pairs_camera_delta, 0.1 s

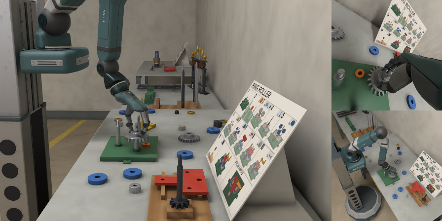R -98 68 1211, -1 97 24, 82 15 -56, 32, tips 17 21 125, 24 68 126, 7 68 125. Base. Camera 437, 1 -97 -23

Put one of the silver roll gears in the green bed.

position x=+0 y=+22 z=+5 rotation rx=+0.0 ry=+0.0 rz=-0.1 grip=-15 thumb thumb_x=+3 thumb_y=+27 thumb_z=-7 index index_x=-2 index_y=-14 index_z=-4 middle middle_x=-1 middle_y=-12 middle_z=-5
